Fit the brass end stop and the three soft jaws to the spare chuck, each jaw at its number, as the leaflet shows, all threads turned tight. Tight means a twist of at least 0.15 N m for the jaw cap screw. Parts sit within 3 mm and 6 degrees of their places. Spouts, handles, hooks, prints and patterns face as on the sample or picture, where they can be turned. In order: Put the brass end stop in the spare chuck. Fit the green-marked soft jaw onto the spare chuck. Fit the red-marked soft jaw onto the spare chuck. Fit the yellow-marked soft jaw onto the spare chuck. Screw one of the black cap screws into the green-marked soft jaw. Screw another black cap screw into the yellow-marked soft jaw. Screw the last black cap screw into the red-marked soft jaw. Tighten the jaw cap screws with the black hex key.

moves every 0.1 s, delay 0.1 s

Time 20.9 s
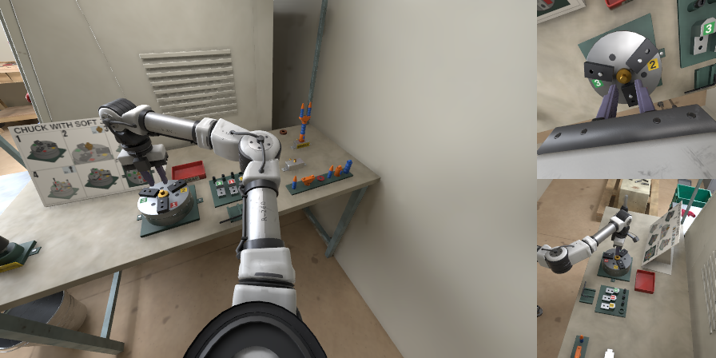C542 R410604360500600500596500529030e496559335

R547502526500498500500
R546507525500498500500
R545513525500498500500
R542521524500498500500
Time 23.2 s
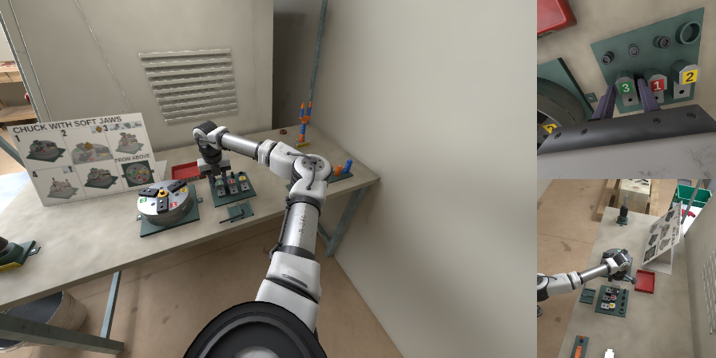C542 R450631382500600500594500535039e526574332

hold
R500500500
hold
R500499500
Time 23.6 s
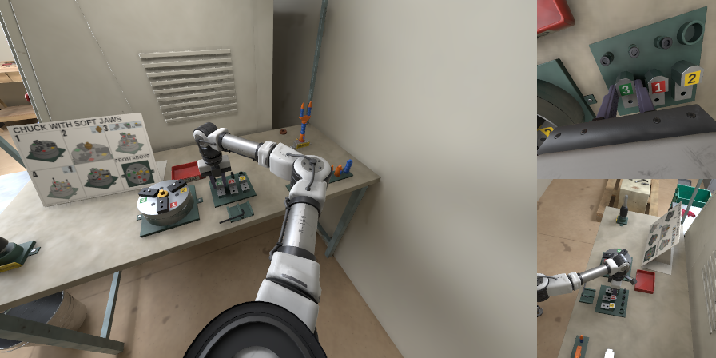C542 R450631382500600500594500535030e526574332

R500491500
R500481500
R500472500500501500500
R497467499500504500500
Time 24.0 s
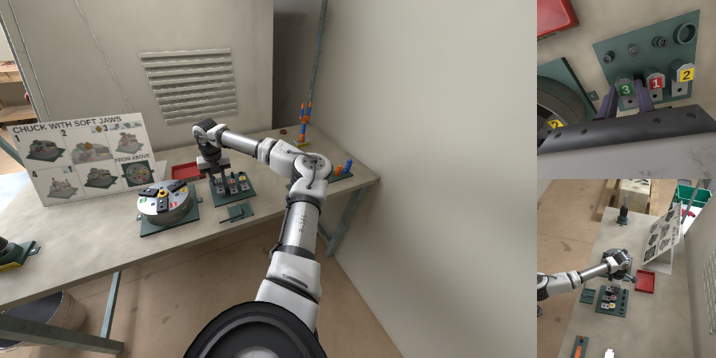C542 R450626382500600500594500534030e526572332

R489467495500515500500
R481469491500526500500
R475470488500534500500
R472471487500538500500
